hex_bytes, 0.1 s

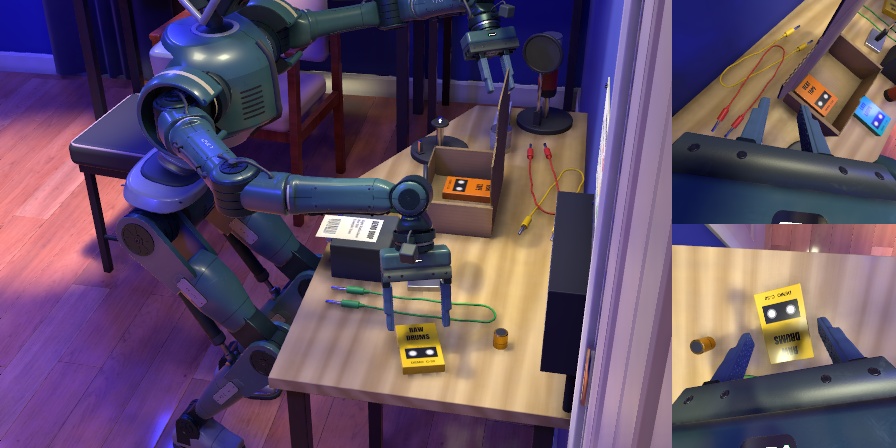R 98 988 1247, 3 93 -37, -100 0 -6, 80. L 316 860 1875, 18 73 -66, -96 -1 -27, 36. Base. Camera 1848, -2 54 84, 100 4 0

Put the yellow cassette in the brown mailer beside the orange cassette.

7EE7F685A80080080044E800800800800800800ACB800800800
